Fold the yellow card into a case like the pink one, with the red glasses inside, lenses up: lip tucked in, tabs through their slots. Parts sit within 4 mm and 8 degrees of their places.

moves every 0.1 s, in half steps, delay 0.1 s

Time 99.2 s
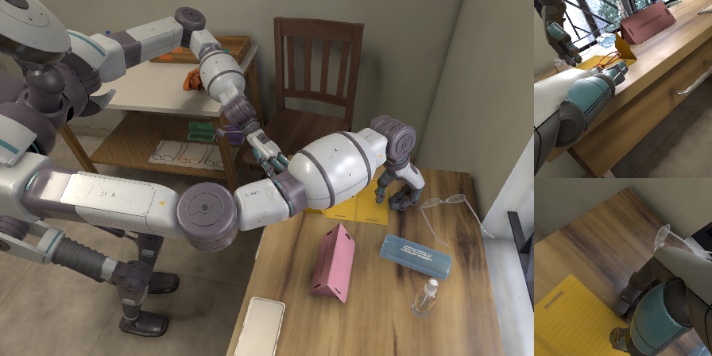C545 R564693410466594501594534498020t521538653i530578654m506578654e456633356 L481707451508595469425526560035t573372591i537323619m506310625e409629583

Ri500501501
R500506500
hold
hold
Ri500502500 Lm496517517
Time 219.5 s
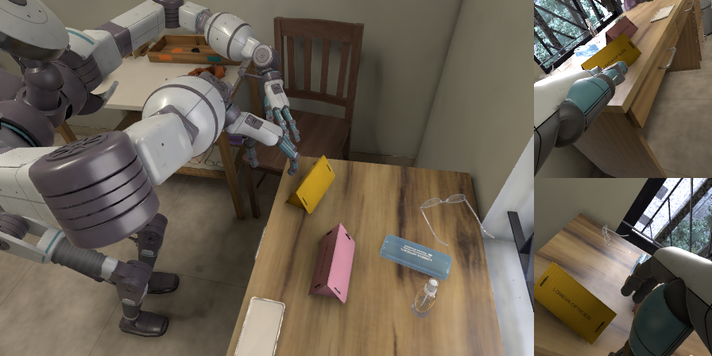C545 R484658419512599496594488467091t521502653i530613655m506613655e439571321 L487690496495597478458518589035t573372591i537322619m507310626e392612593

R481492495
R494498499
R500502500500500503500
hold
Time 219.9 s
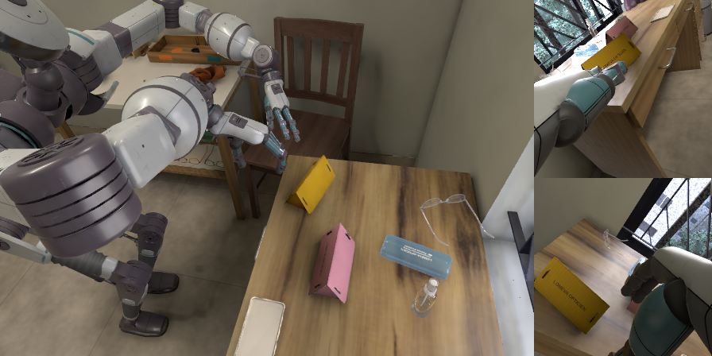C545 R478656417514599496595486471091t521502653i530613655m506613655e436569317 L487690496495597478458518589035t573372591i537322619m507310626e392612593

hold
hold
hold
hold
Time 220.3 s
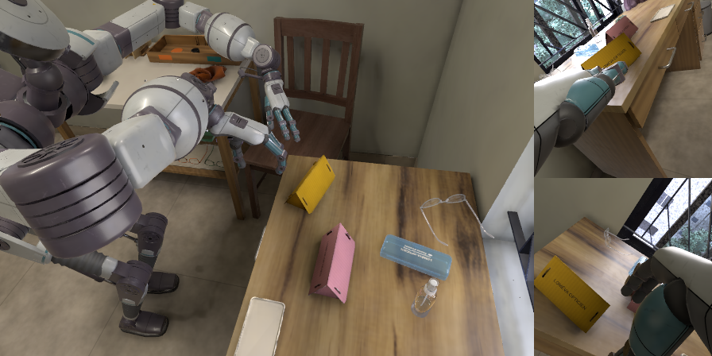C545 R478656417513599496595486471091t521502653i530613655m506613655e436569317 L487690496495598478458518589035t573372591i537322619m507310626e392612593

hold
hold
hold
hold
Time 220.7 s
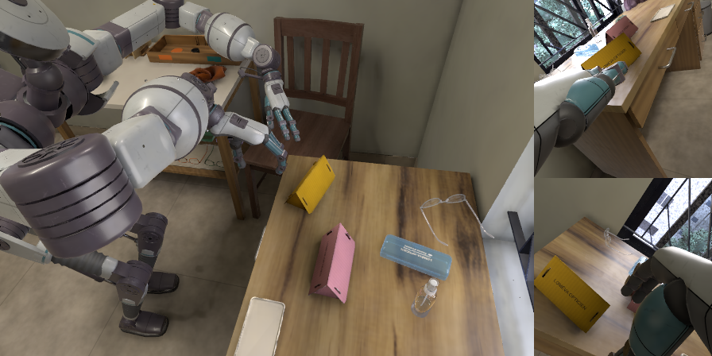C545 R478656417513599496595486471091t521502653i530613655m506613655e436569317 L487690496495597478458518589035t573372591i537322619m507310626e392612593

done
